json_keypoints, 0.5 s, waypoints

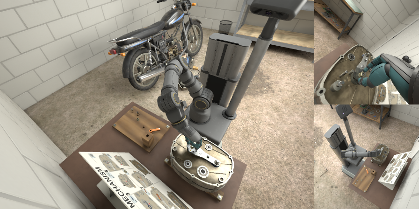R 403 103 137, 0 6 -100, 13 99 6, 12, tips 13 22 105, 13 57 106, 5 36 62. Base. Camera 700 189 695, -52 -44 -73, -60 79 -6
{"arm": {"points": [402.5, 95.8, 257.2, 400.4, 87.3, 136.4, 404.7, 118.9, 138.4], "thumb": [12.5, 22.2, 104.8], "index": [12.7, 57.3, 105.7], "middle": [5.4, 36.2, 62.2]}, "base": [0.0, 0.0, 0.000]}

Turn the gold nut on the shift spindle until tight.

{"arm": {"points": [403.1, 97.5, 256.4, 403.0, 94.2, 136.1, 403.4, 114.2, 137.2], "thumb": [13.6, 36.2, 102.3], "index": [14.8, 41.6, 102.9], "middle": [5.4, 36.5, 62.0]}, "base": [-0.1, 0.0, 0.000]}
